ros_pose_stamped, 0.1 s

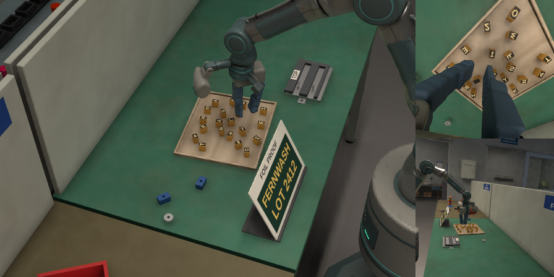R 511 -219 65, 0 1 -100, 95 30 0, 22. Base. Camera 547 1064 1225, 3 -71 -70, -100 -2 -3
pose: {position: {x: 0.5111, y: -0.2194, z: 0.0653}, orientation: {x: -0.592, y: -0.806, z: -0.002, w: 0.003}}
gripper: {position: 0.0222}
base: {forward: 0.0000, left: 0.0000, turn_left: 0.000}

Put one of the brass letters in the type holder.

pose: {position: {x: 0.5264, y: -0.2172, z: 0.0644}, orientation: {x: -0.596, y: -0.801, z: -0.043, w: -0.028}}
